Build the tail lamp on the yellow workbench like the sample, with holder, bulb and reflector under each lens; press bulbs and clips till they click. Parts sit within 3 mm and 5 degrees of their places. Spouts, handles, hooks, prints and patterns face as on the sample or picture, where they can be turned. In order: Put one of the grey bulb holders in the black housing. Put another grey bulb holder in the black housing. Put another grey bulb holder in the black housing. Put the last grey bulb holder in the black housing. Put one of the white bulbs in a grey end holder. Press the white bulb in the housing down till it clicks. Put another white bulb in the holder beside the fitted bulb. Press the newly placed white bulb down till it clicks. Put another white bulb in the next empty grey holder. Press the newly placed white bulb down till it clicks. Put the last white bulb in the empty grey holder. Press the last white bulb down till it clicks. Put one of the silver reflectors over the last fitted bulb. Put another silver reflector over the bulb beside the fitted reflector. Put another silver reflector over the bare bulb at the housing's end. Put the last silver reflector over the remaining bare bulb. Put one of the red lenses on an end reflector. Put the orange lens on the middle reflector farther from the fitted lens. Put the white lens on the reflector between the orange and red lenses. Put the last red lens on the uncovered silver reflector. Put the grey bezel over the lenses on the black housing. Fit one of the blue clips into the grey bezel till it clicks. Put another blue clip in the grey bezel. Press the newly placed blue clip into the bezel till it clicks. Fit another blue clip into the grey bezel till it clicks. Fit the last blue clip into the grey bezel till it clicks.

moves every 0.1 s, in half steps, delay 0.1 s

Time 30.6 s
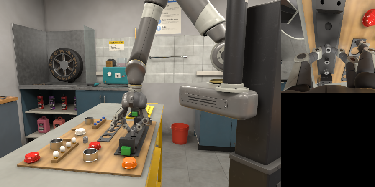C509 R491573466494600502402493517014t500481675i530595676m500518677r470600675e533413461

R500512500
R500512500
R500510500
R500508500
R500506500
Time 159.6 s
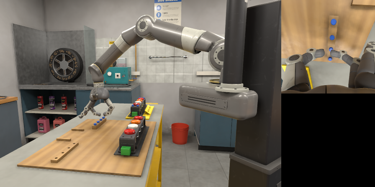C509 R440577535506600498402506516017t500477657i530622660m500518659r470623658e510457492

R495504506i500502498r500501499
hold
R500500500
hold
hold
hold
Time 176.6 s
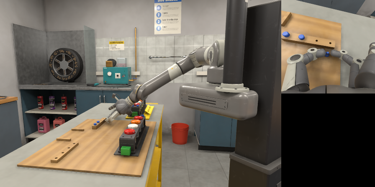C509 R448586546424564512507490599014t500480658i530624657m500518660r470625657e585491536

Rm500495500
Rt500504500m500495500
Rt500504500m500495500
Rt500499499m500499499
Rt500501498i500496503m500496497r500496503
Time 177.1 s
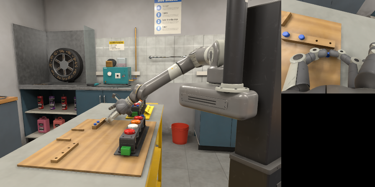C509 R448586546424564512507490599002t500486658i530624657m500512661r470625657e585491536

Rt500503497i500493506m500492495r500493506
Rt500505497i500492506m500492495r500493506
Rt500505497i500492506m500492496r500492506
Ri500492506r500492506
Rt500505498i500492505r500492506
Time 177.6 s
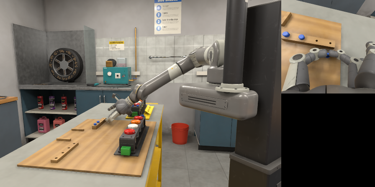C509 R448586546424564512507490599000t500486657i530617663m500510659r470618662e585491536

Ri500492505r500492505
Ri500492505r500492505
Ri500492504r500492505
R501494498i500493504r500492505
R501484498i500493504r500493504
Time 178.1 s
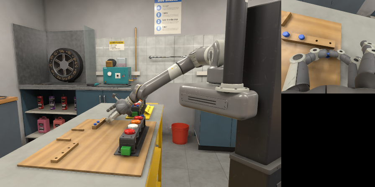C509 R448586546424564512507490599000t500487657i530604671m500510659r470606671e585491536

R501482498501500494500
R503490495500500482500i500494503
R503496493498498475500e415380478
R503498493498498477500r500498500e411390469
R504498495500500482500e421410465
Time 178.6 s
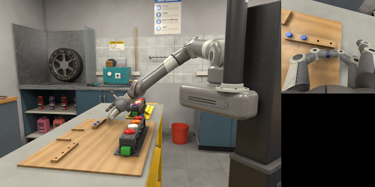C509 R448583545429570511506490599000t500487657i530596675m500510659r470599675e575474534

R503496499500500487500r500498501
R504502495500498487500r500497501
R503504495500498487500
R502498496500500487500
R504500497500500487500
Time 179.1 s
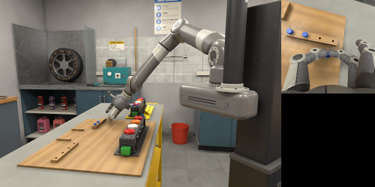C509 R450584543441580509503490599000t500487657i530595676m500510659r470594676e555454523

R502498496501500487500
R500494500501500487500
R502494501501500487500
R502496496501500487500
R504500497500500487500
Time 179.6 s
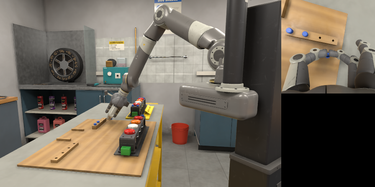C509 R450582543449586509502490599000t500487657i530595676m500510659r470594676e531442503

R503500499500500487500
R504500497500498485500
R505500494501498478500e446506440
R505498494500498471500e438516429
R506500492500498467500e437526427
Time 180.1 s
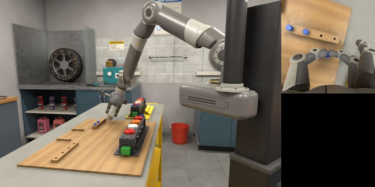C509 R451582542463593509499490600000t500487657i530595676m500510659r470594676e517442488

R506502492502500463500e440534430
R506502492502500463500e444544436
R510504489501498454500
R511510485503496442500
R509516486506496445500
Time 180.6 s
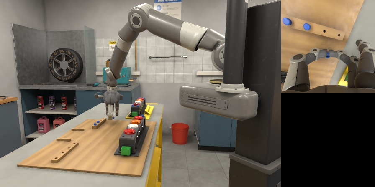C509 R454582540492599509496491599000t500487657i530595676m500510659r470594676e500452470

R507524490506498459500
R507522494502498477500
R504512497500498491500
R503504499499500497500
hold
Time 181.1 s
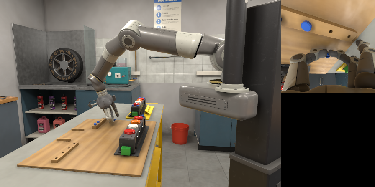C509 R456586538528595512490490599000t500487657i530595676m500510659r470594676e492470464

R500502500
hold
R500500500
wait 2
R500504500
R500508500
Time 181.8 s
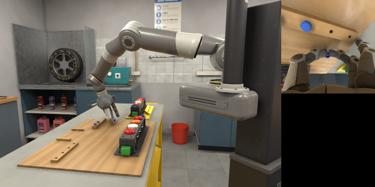C509 R456586538528595512490491599000t500487657i530595676m500510659r470594676e492471464

R500508500
R500506500t500504498m500494497
Rt500501499m500498499
Rt500499500m500501500
Rt500498500m500502500
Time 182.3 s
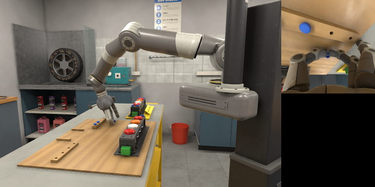C509 R456588538528595512490490599000t500487657i530595676m500510659r470594676e492471464

Rt500497500m500503500
Rt500495500m500504500
Rt500490500i500514493m500510500r500514493
Ri500523487r500520489
Rt500494501i500522486m500506501
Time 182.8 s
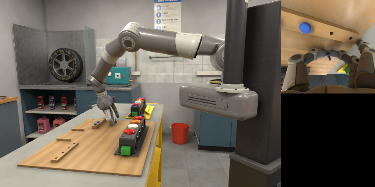C509 R456588538528595512490490599011t500481657i530598675m500516659r470597675e492471464

Ri500517488r500515490
Rr500512491
Rm500501500r500510492
Ri500502498
Rt500499501r500503497
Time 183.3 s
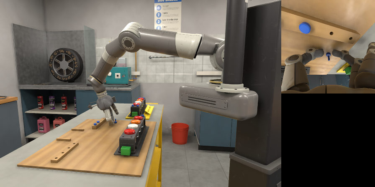C509 R456588538528595512490491599023t500476657i530623658m500522660r470621660e492472465

Ri500501499
hold
hold
R500486500
R502468501t500504500m500496500
R504438502499498511500t500505500m500495500
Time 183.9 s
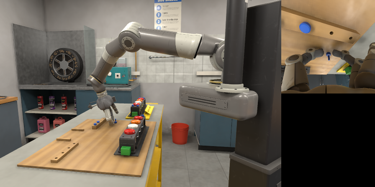C509 R456588538528595512490491599024t500475658i530625657m500523660r470624657e492471465

R506418501499498522500t500505500m500495500
R513424500496496536500t500504500m500495500e539390483
R517442501493496548500t500503500m500495500e547394489
R519456507492496551500t500503500m500495500e564398519
R518472508492496549500t500504500m500495500e575412548
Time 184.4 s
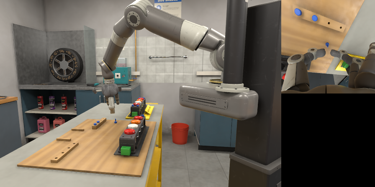C509 R458569537502600510490491599012t500481658i530625657m500516660r470624657e501446461

R515488505494498546500t500504500m500495500
R514494502493498543500t500504499m500495500e575450570
R514496502494496541500t500505499m500495500e572466573
R514500504494496541500t500505499e574478579
R512502503494496541500t500504500
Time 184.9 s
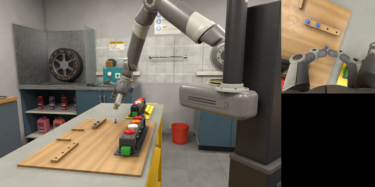C509 R461565538461592504490492599000t500486658i530625657m500509660r470624657e521429477

R511506505496498538500t500501500m500499500
R507514503496498531500t500501499i500497502m500496498r500498502
R504528502495498524500i500493506r500496504
R501550503i500493506r500495504
R501564503499500506500i500494505m500496498r500493506
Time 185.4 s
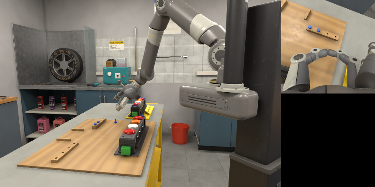C509 R463568539435576499490492599000t500488658i530622659m500507660r470623658e534431495

R500566500t500502499i500493505r500492506
R500560500
R500544500i500495503r500494504
R501526498i500497502
R501512498
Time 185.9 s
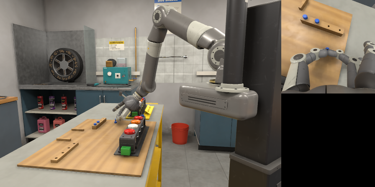C509 R463583539433574499490492599000t500487658i530613666m500507660r470614665e530443504

hold
Rr500499501
hold
hold
hold
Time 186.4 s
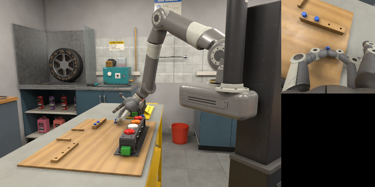C509 R463586539433574499490492599000t500487658i530611667m500507660r470611667e530444504

hold
R496498503498500499500
R494496504
R490494502
R489494499
R486492498
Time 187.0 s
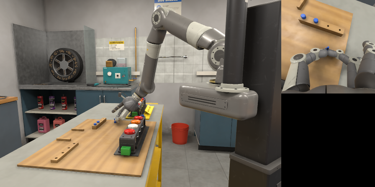C509 R462585540433574499490493599000t500487658i530611667m500507660r470610668e530444504

R484494497
R483496499
R483498499
R483500499
R486502498
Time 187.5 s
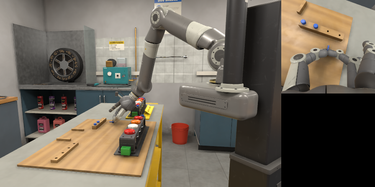C509 R457584539433574498490493599000t500487658i530611667m500507660r470610668e528444502

R487502499
R489502499
R494502499
R498498499m500497498
R504494500t500498499i500503498m500502499r500504498
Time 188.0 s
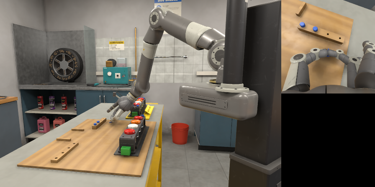C509 R454584539433574499490493599000t500487658i530611667m500507660r470610668e527445502

R509492500t500491501i500510493m500511500r500510493
R509494500t500486502i500512491m500516500r500512490
R508496502t500488500i500511492m500514500r500507494
Rr500505496
Rt500497499r500503497
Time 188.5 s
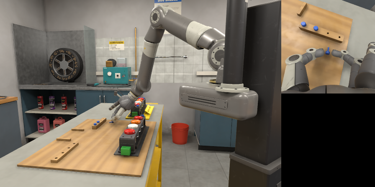C509 R456583539433574499490493599023t500476659i530624658m500522660r470619662e528444502

R501500498r500505496
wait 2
Rr500501499
Rt500501500
R497502501500504496500t500503499i500500499m500497499r500499501
R496504500500510491500t500502500i500501499m500498500r500501499
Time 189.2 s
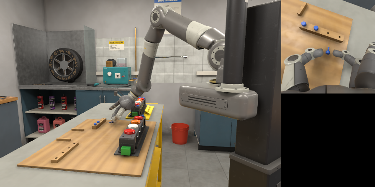C509 R456583539433574499490493599027t500474658i530624658m500524660r470624657e528444502

R494508499500516485500t500502499i500501499m500497499r500499501
R493512501500520480500t500504498i500499501m500493497r500495504
R495514502501514487500t500500501i500504496m500500501r500500499
R500514500t500499501i500504496
R502512501m500504502r500504497
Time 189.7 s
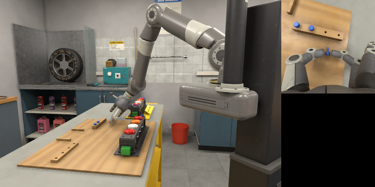C509 R455585539442582507502493600018t500477657i530621660m500518658r470621660e523442496

R500510500i500504496r500502499
hold
hold
Rt500505500i500503497m500496500
Rm500495500
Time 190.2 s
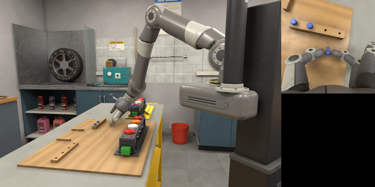C509 R455588539443582507502493600023t500476658i530622660m500522660r470625657e522444496

Rt500505500m500495500
Rt500504500m500495500
Rm500495500
Rt500503500m500495500
Rt500500499i500503497m500497498r500499501
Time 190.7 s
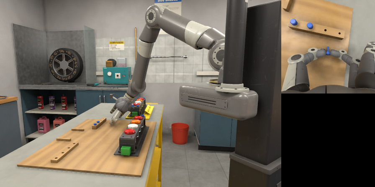C509 R455588539443582507502493600011t500481658i530621661m500516660r470625657e522444496

Rt500502498i500500499m500495496r500496504
Rt500504496i500496503m500492494r500493506
Ri500494505r500492507
Rt500506497i500495504m500491496r500492506
Ri500496503r500492506
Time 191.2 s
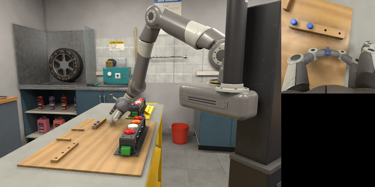C509 R455588539443582507502493600009t500482657i530613667m500514659r470618663e522444496

Rr500492506
Ri500497502m500491496r500492505
Rr500493505
Rt500506498m500490496r500495503
Ri500499501r500494504
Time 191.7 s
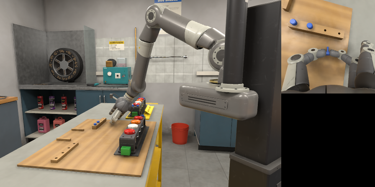C509 R455587539443582508502492600008t500482657i530608670m500514659r470611668e522444496

Ri500498501r500496502
R501500498t500506497i500499500r500495503
R501496498r500494504
R500490500m500490495r500492505
R500484500
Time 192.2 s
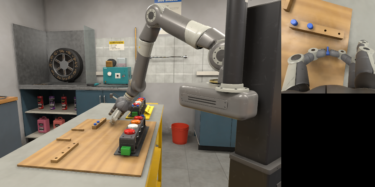C509 R455586539443582508502492600008t500482657i530602674m500514660r470607670e522443495

R500478500r500498501
R500474500r500499500
R500474500
R500478500r500497501
R500486500r500496502
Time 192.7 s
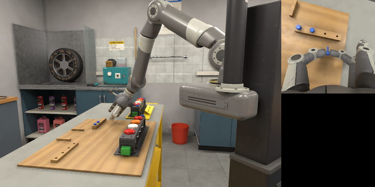C509 R455581539443582507502493600008t500482657i530602674m500514660r470602673e524439494

R500492500r500495502
hold
Rr500496501
hold
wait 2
R504484486498494495500
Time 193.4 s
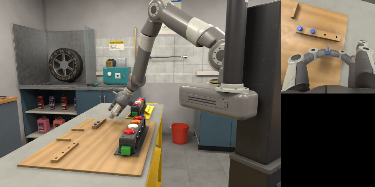C509 R455579539443582507502493600008t500482657i530602674m500514660r470594676e525437493

R510464469499488488500
R517450450502480481500
R520446434503474475500
R520444428502472472500
R525454417504468469500
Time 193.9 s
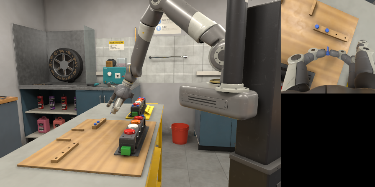C509 R458569529453588500487493599008t500482657i530602674m500514660r470595676e526428482

R530468408507464466500
R532478398511462463500
R531488391514458460500e488480402
R534496384519456460500e498482415
R536500384522456462500e501484417
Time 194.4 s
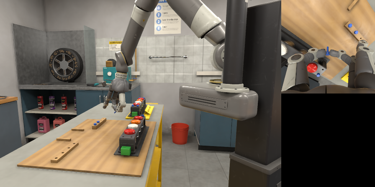C509 R468561500487599499449494586008t500482657i530602674m500514660r470595676e523419457

R535500382526456464500e502488415
R537502378529456465500e506492412
R539500375533454467500e508496411
R540500371536452470500e507502413
R541502369539452474500e504508416
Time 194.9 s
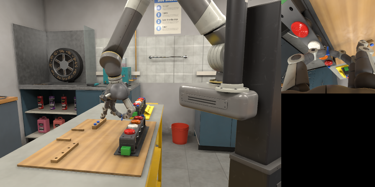C509 R479561467513596526417496555008t500482657i530602674m500514660r470595676e525415434

R542506376539456478500e498518420
R537510387538458485500e492526419
R531518411531468490500e490532422
R522524439521478492500e489534433
R513520468511488494500
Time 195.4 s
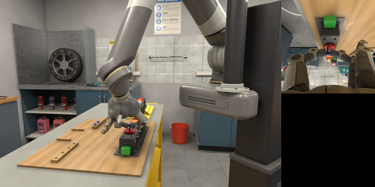C509 R488563440511580559402497522008t500482657i530602674m500514660r470595676e525420411

R505510489
hold
hold
R500500500
hold
hold
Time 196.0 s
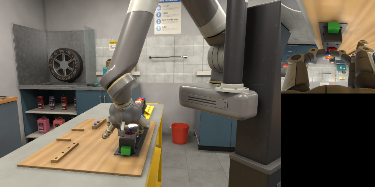C509 R490565436509577563401498516008t500482657i530602674m500514660r470595676e524423406

R502502501
R502506501
R502508501
R500510500
R500510500
R500510500
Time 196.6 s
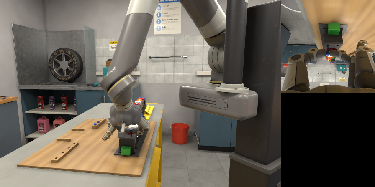C509 R490567436509577563401498517008t500482657i530602674m500514660r470595676e523424405

R500510500
R500510500
R500510500
R502508501
hold
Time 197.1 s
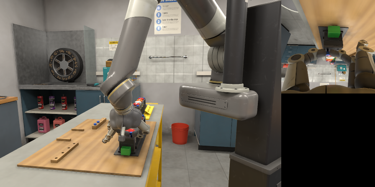C509 R490570436509577563401498517008t500482657i530602674m500514660r470595676e521426404

hold
hold
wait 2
R500500500t500503499i500503498m500495497
Rt500499500i500501500m500499500
Rt500498500m500501500
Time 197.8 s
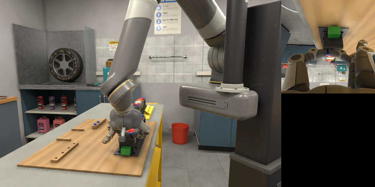C509 R490570436509577563401498517009t500482657i530601675m500514660r470595676e521427404

Rt500497500m500502500
Rt500496500m500503500
Rt500493501i500507496m500507500r500509496
R502496501t500492501i500513491m500507500r500516492
R502486501t500493501i500511492r500521488
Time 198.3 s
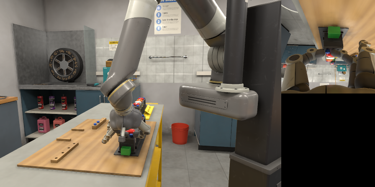C509 R490570436509577563401498517019t500477657i530605672m500519660r470599674e521427404

R500474500t500498501i500510493m500501500r500519488
R500474500493500501500t500502501i500512491r500514490
R499482502481500502500t500503500i500510492r500508493
R502490505460500501500i500506494r500504496e533450562
R504494506439500503500r500503497e543442582
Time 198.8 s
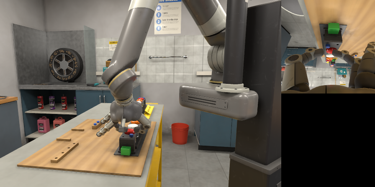C509 R490565436508583555401499516023t500475658i530622660m500522660r470621660e525421410

R502496505441502503500i500503497e537452586
R499496506450502503500i500503497r500505496e524470582
R496498503456500504500i500503497r500505496e516480580
R498498504463502505500i500503497
R500500504471502502500i500503497r500501499
